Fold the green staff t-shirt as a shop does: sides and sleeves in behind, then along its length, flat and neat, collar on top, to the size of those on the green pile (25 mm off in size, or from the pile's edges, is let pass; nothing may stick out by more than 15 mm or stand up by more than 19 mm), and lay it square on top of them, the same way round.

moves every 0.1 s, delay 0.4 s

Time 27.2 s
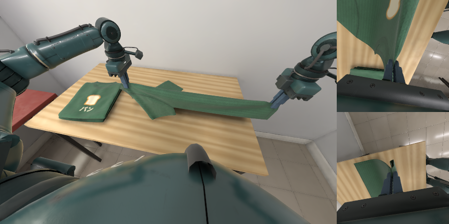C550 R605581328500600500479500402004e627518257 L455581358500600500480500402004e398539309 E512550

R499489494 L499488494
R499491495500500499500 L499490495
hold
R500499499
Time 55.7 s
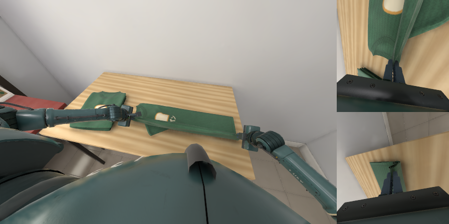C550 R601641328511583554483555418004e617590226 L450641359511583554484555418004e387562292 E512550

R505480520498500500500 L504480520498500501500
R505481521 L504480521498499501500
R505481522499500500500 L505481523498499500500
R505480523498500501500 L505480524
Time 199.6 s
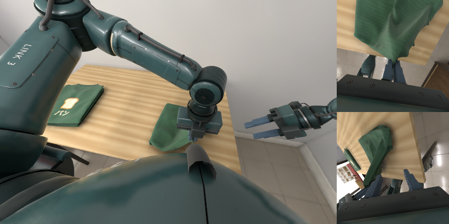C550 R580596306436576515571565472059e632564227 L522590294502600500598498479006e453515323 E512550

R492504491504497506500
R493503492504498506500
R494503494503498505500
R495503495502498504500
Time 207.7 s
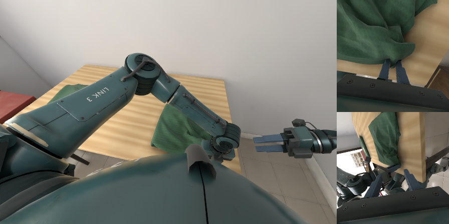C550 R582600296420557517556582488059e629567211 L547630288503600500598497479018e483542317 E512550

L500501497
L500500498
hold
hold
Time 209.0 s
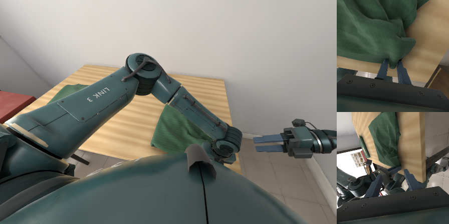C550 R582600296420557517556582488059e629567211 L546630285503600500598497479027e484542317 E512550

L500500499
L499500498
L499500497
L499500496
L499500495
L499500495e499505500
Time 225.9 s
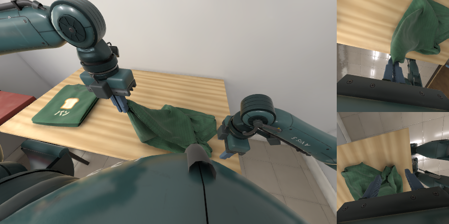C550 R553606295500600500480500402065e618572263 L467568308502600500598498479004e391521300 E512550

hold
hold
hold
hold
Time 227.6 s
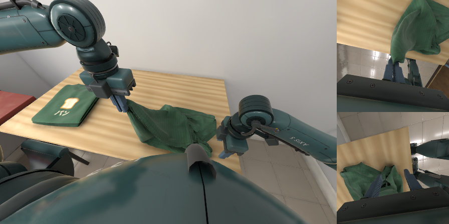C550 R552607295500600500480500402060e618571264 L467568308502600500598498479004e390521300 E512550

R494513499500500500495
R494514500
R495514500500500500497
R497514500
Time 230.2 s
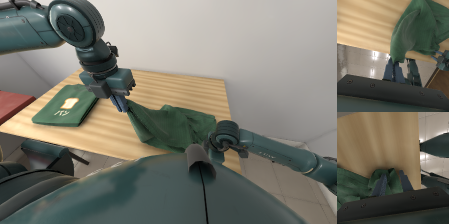C550 R546631295500600501480501402034e613580262 L467568308503600500598497479004e390521299 E512550

hold
R500501500500500500494
hold
hold
hold
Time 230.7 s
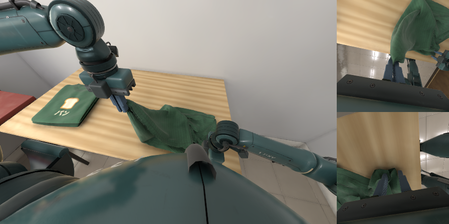C550 R546631295500600501480501402029e613580262 L467568308503600500598497479004e390521299 E512550

R500500499499500500495
hold
hold
hold
R500501500500500500495
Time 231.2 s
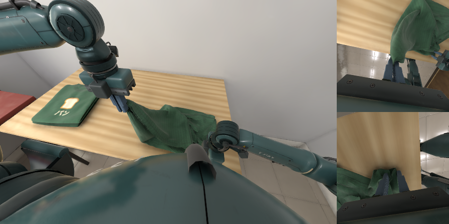C550 R546631295500600501480501402023e613580262 L467568308503600500598497479004e390521299 E512550

hold
R500501500500500500493
R500501500500500500493
hold
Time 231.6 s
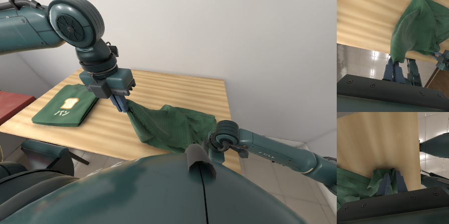C550 R546631295500600500480500402014e613580262 L467568308503600500598497479004e390521299 E512550

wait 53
R500496501 L499499502500502500500
R501492501 L498499503500504500500
R501489501 L498500504500506500500
R502488501 L498500504500507500500
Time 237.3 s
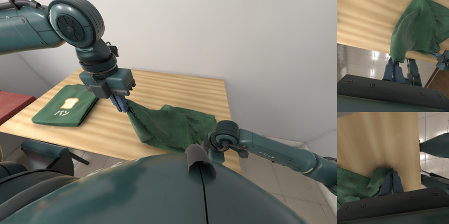C549 R546631295500600500480500402006e613580262 L467568308503600500598497479004e390521299 E512550

R503486502 L497500505501508500500
R503484502 L497499506501508500500
R503482502 L497499507500509500500
R504481502 L496500507500510500500
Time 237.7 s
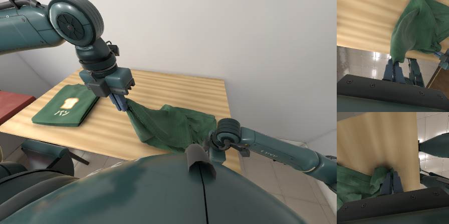C550 R546628295500600500480500402005e614579263 L466568310502600499596498474004e390522299 E512550

R505480502 L496500507501511500500
R505480502 L496499507501512500500
R506479503e505485505 L496499508500513500500
R507478503e508478506 L496499509500513500500
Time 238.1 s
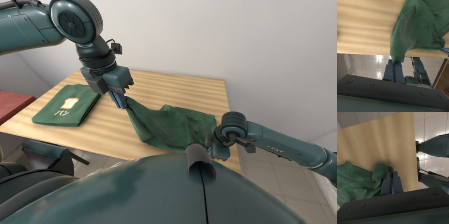C549 R547621296500600500480500402005e615576264 L465568312502600500592498461004e389523299 E512550

R507478503e507480504 L495499509501513500500
R508478504e507480503 L495500509501514500500
R509477504e507477503 L495500510500515500500
R509478504e507481501 L495499510500515500500
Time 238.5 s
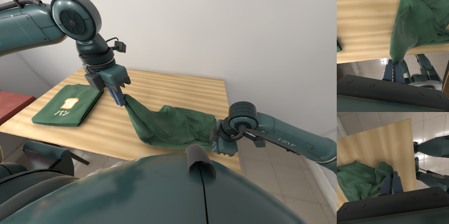C549 R550612297500600500480500402005e617571266 L463568315502600499583498445004e389524298 E512550

R510478505e506484499 L495499510501515500500
R512478505e506482498 L495499510501515500500
R514478505e508478496 L495499510501516500500
R514479505e509481494 L495499510501515500500
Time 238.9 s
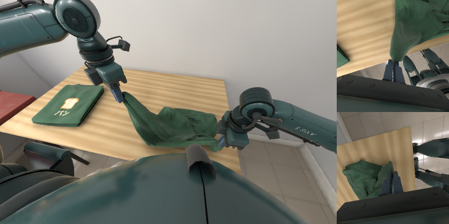C549 R553602299500600500480500402005e620561268 L461568320502600499570498428004e388525298 E512550

R515479505e506486494 L495499510500515500500
R516480506e508484492 L495500510500515500500
R517481506e508480491 L495500509501515500500
R517481506 L495499509501514500500
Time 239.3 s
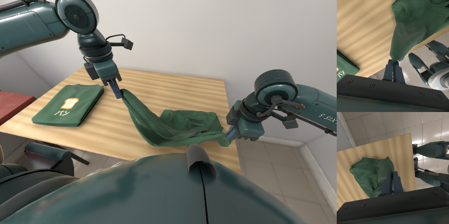C550 R558592301500600500480500402005e623553266 L459567324502600500551499414004e388526298 E512550

R518482505 L495499509501514500500
R518484505 L496499509500513500500
R518484506 L496499508500513501500
R517486506500500499500e504488493 L496499508501512501500
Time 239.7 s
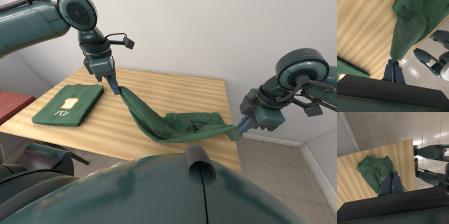C550 R565583303499600500480500402005e627545263 L457567329501600500530499405004e388526298 E512550

R516487505e504486493 L496500507501511500500
R516488505e504490493 L496500507500511499500
R515489505e502495494 L497499507500510500500
R514490505e503496494 L498499506501509500500
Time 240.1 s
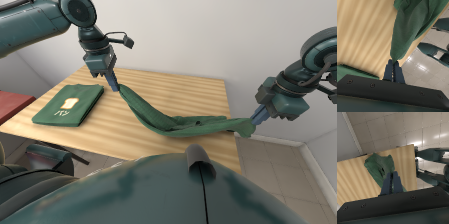C550 R573575306499600500480500402005e629542259 L455566333501600500509500400004e388527299 E512550

R513492504 L497499505501508500500
R512492503 L497499504500507500500
R510493503 L498500504500506500500
R508495502e502495495 L499500503500505500500
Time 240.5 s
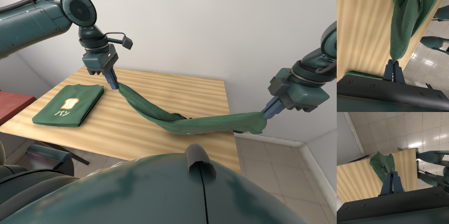C549 R580570308500600500480500402005e630537257 L454566336501600500493500400004e388527299 E512550

R505497501 L499500502e500496499
Le500495499
hold
hold
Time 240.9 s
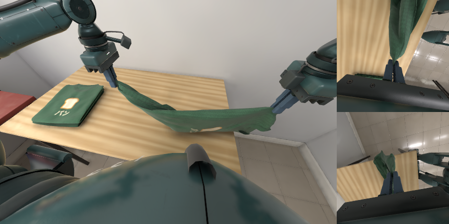C550 R585567310500600500480500402005e631536255 L453566338501600500481500402004e388528299 E512550

hold
R500500500 B498503500
B495509500
B492517500
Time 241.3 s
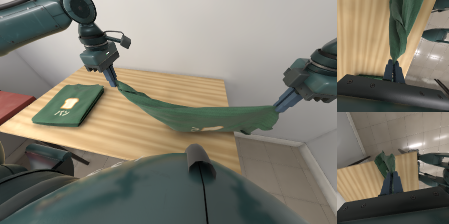C549 R587566310500600500480500402005e631534254 L452566338501600500479500402004e388527299 E512550

B488523500
B485528500
B484531500
B483532500
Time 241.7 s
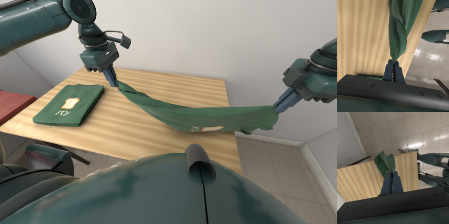C550 R586566310500600500480500402005e631534254 L452566338500600500479500402004e388527299 E512550

B484531500
B485528500
B488524500
B491518500
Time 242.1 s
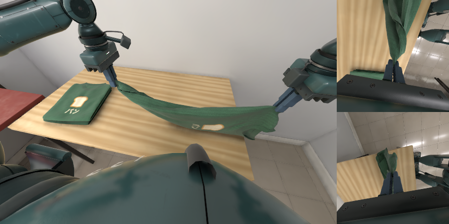C549 R587566310500600500480500402005e631534254 L452566338500600500479500402004e388527299 E512550

B494511500
hold
hold
hold
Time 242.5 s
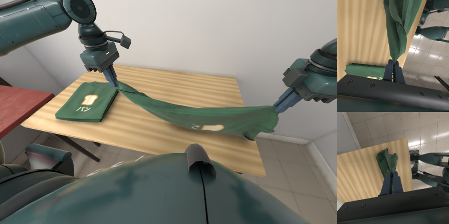C549 R587566310500600500480500402005e631534254 L452566338501600500479500402004e389527299 E512550

hold
hold
hold
R500496500e500496500 L500496500e500496500
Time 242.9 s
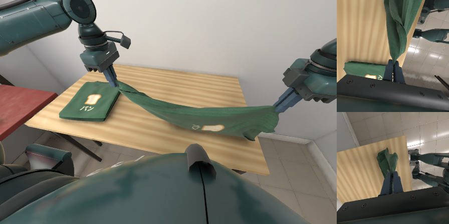C549 R587566310500600500480500402005e631534254 L452566338501600500479500402004e389527299 E512550

R500489500e500489500 L500489500e500489500
R500482500e500482500 L500482500e500482500
R500477500e500479500 L500477500e500479500
R500474500e499478501 L500474500e501478501
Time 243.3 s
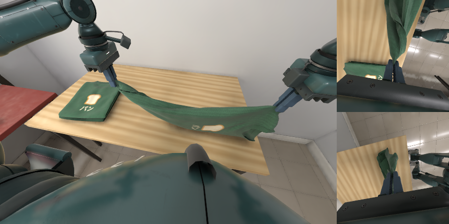C549 R587566310500600500480500402005e631534254 L452566338501600500479500402004e389527299 E512550

R500475500e500478501 L500475500e501478500
R500481500e500481500 L500481500e500481500
R500483500e500482500 L500482500e500482500
R500483500e500482500 L500483500e500482500
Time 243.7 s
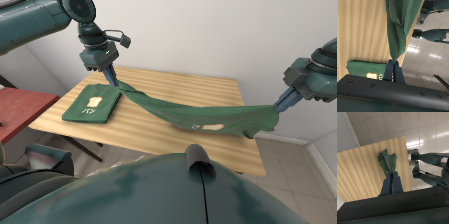C550 R587565310500600500480500402005e631533254 L452565338501600500480500402004e389525299 E512550

R500483500e500482500 L500483499e500482500
R500483500e500482499 L500483499e499482500
R500487500e501483498 L500487500e499483499
R500493500e501490499 L500494500e499490499
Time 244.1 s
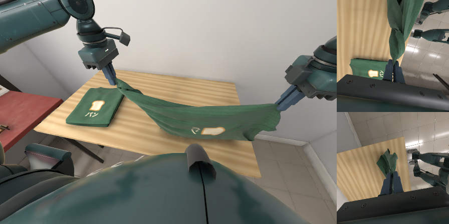C549 R586564310500600500480500402005e631533255 L452564338501600500479500402004e389525299 E512550

hold
L500499501
hold
L500499500
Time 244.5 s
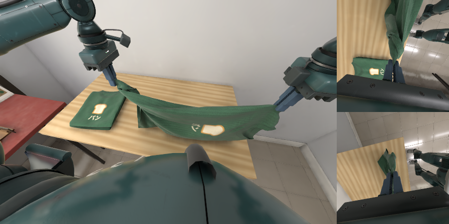C549 R586565310500600500480500402005e631534254 L452565338501600500479500402004e389526299 E512550

hold
hold
hold
hold
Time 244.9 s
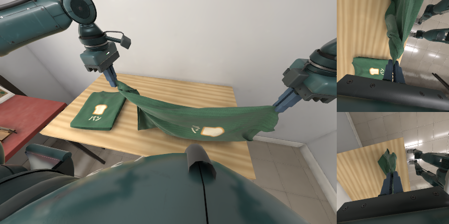C550 R586566310500600500480500402005e631534254 L452566338501600500479500402004e389527299 E512550

hold
hold
hold
hold
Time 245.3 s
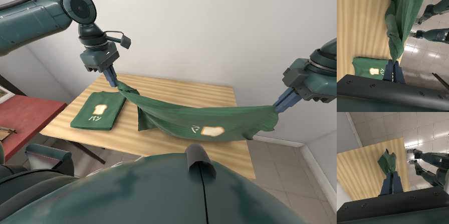C550 R586566310500600500480500402005e631534254 L452566338501600500479500402004e389527299 E512550

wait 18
R501497499501500500500 L499496499501500500500
R501493498503500499500 L499493499503500499500
R501490497504500499500 L499491498504500499500
R501489497505500499500 L498489498505500499500
R502488497506500499500 L498487498506500499500
R502486497506500499500 L499486498506500499500
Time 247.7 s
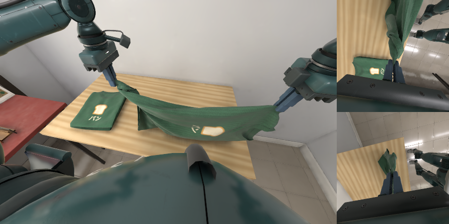C550 R587565310500600501480501402005e631534254 L452565338501600501479501402004e388526298 E512550

R502484497506500499500 L498484497506500499500
R502483497507500498500 L498482497507500498500
R502482496508500498500 L498482497508500498500
R503480495509500498500 L497481497509500498500
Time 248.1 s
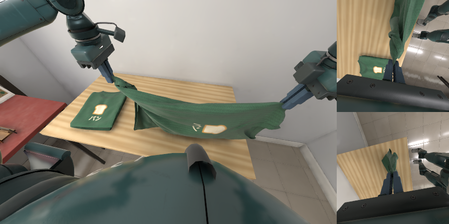C550 R587560308502599510480510402005e632533251 L452560337502600510480510403004e386526296 E512550

R503480495509500498500 L497479496509500498500
R503479495509500498500 L497478496509500498500
R503478496509500498500 L497478496509500498500
R503477496509500498500 L497477497510500498500
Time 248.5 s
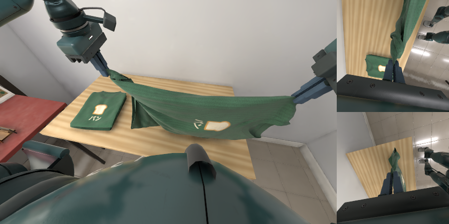C550 R588552307504598521481522404005e633531248 L451552336505598521480522404004e384525293 E512550

R503477495510500498500 L497477496510500498500
R503477495510500498500 L497478496509500498500
R503478495509500498500 L497478496509500498500
R503478495509500498500 L497478497509500498500
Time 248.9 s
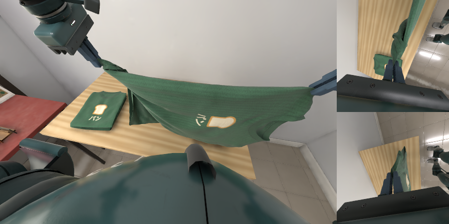C550 R589542305507593535482536408005e634529243 L449542334508593535481536409004e382524289 E512550

R502479495509500498500 L497479497509500499500e497495492
R502480496509500498500 L497479496509500499500
R503481496508501499500 L497480496508500498500
R503481496507501499500e500494492 L498481497508500498500
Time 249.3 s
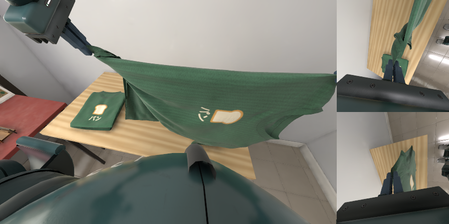C550 R591532303510587548483549415005e635527239 L448533333511587548482549415004e380524286 E512550

R502483496507500498500e500495493 L498483498507499499500
R502484496507500498500 L497485497506499499500
R502486497506500499500 L498486497506500499500
R502488498505500499500 L498488498505500499500
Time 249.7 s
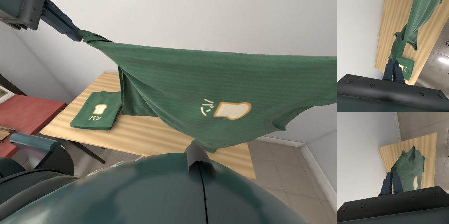C550 R592523301512580559484560422005e635526237 L447523331513580559484560422004e379522283 E512550

R501490498504500499500 L498490499504500499500
R501492498503500499500 L498492499504500499500
R501495499 L499495499
R501498500501500500500
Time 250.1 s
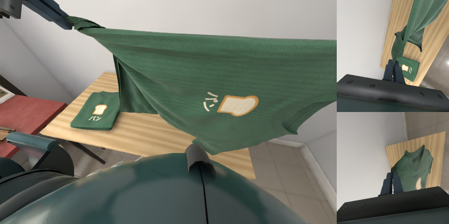C550 R592517299513573567485568428005e635525234 L446517330514573566485568428004e378522281 E512550

hold
hold
hold
hold
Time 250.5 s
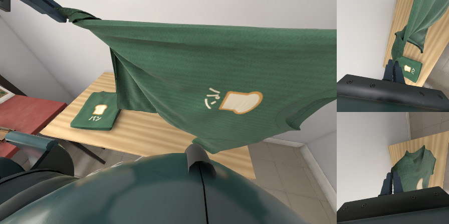C549 R593514298514571569486571431005e635524234 L446514329515570569486571431004e378522280 E512550

hold
hold
hold
hold
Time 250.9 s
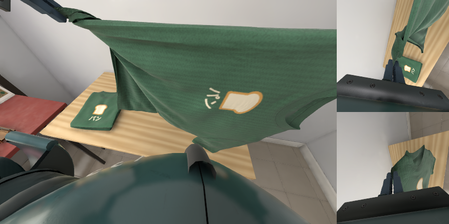C550 R593514298514571570486571431005e635525233 L446514329515571569486571431004e378522280 E512550

hold
hold
hold
hold
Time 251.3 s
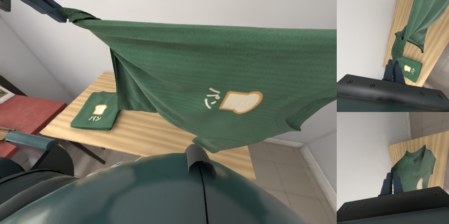C550 R593514298514571570486571431005e635525233 L446514329515571569486571431004e378522280 E512550

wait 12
R500500499
R500500497 L499500497
R500500494 L499500494
R499500491 L498500492
R498501489 L497500490
R498501488 L497500488
R498501487 L497500487
R498500487 L497501486
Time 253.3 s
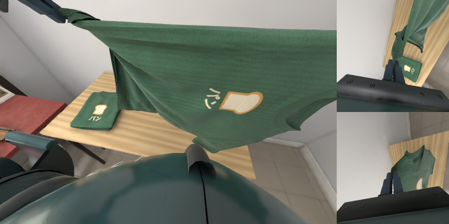C550 R593514298514571570486571431005e635525233 L446514328515571569486571431004e377522280 E512550

R497500487 L497501487
R497501488 L498500488
R498501489 L498500489
R499500491 L498500491
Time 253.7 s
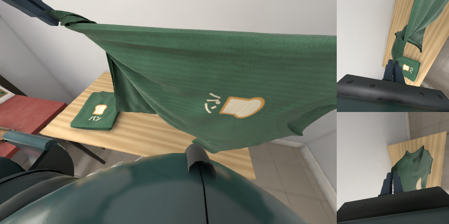C550 R592515292514571570486571431005e635525230 L444515323515570569486571431004e376523278 E512550

R499500493 L498500493
hold
R500500499
hold
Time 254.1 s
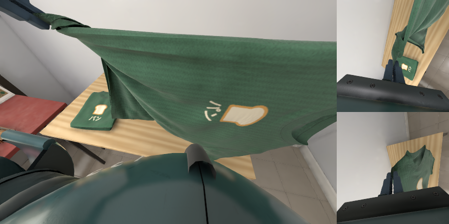C550 R590515287514570570486571431005e636525228 L443515318515571569486571431004e376523276 E512550

L500500500
hold
R501501501 L500501501
R501503504 L500503504
